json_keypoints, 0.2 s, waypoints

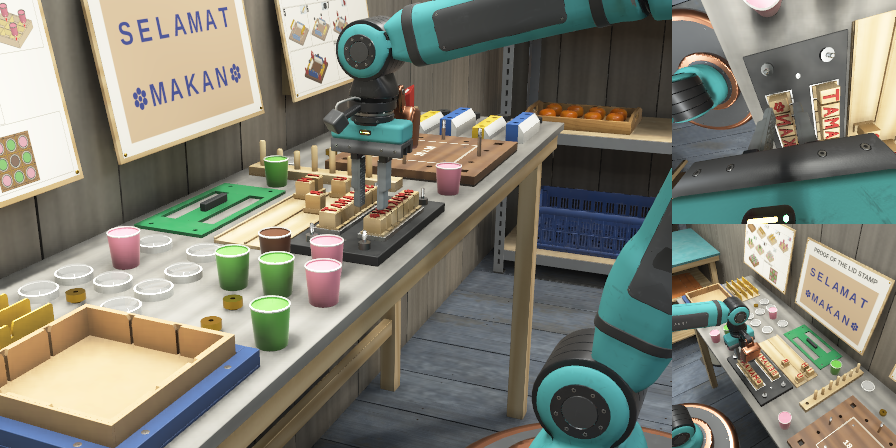R 400 -29 75, 1 -1 -100, 100 -6 1, 26. Camera -34 1165 455, 36 -88 -31, -93 -38 -1
{"arm": {"points": [398.2, -28.6, 195.4, 376.9, -27.8, 75.0, 422.8, -30.6, 75.7]}}

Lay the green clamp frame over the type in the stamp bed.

{"arm": {"points": [491.8, -54.8, 206.9, 469.9, -53.0, 86.7, 515.8, -56.1, 87.1]}}
